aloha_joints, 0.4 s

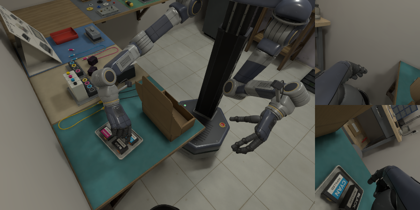R joints 16 70 -47 35 76 -67 -83, 711 -137 904, 33 -5 -94, 17 99 1, 50, tips 15 2 125, 15 92 126, 6 43 74, -10 40 66, -21 39 59. L joints -17 26 55 116 30 -97 16, 499 234 993, 33 -71 -62, -90 -43 0, 96, tips 15 12 123, 21 -106 124, 4 -106 125, -13 -107 122, -28 -104 102. Torso joints 563. Base. Camera 930 191 1562, -52 -35 -78, -57 82 1
[-0.297, 0.458, 0.952, 2.029, 0.520, -1.688, 0.281, 1.00, 0.015, 0.012, 0.123, 0.021, -0.106, 0.124, 0.004, -0.106, 0.125, -0.013, -0.107, 0.122, -0.028, -0.104, 0.102, 0.280, 1.220, -0.826, 0.609, 1.324, -1.174, -1.453, 0.52, 0.015, 0.002, 0.125, 0.015, 0.092, 0.126, 0.006, 0.043, 0.074, -0.010, 0.040, 0.066, -0.021, 0.039, 0.059, 0.563, 0.000, 0.000, 0.000]

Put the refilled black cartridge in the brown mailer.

[-0.296, 0.458, 0.952, 2.028, 0.521, -1.689, 0.281, 1.00, 0.015, 0.012, 0.123, 0.021, -0.106, 0.124, 0.004, -0.106, 0.125, -0.013, -0.107, 0.122, -0.028, -0.104, 0.102, 0.243, 1.236, -0.818, 0.552, 1.327, -1.151, -1.473, 0.53, 0.015, 0.003, 0.125, 0.015, 0.091, 0.125, 0.006, 0.043, 0.074, -0.010, 0.040, 0.066, -0.021, 0.039, 0.059, 0.563, 0.000, 0.000, 0.000]
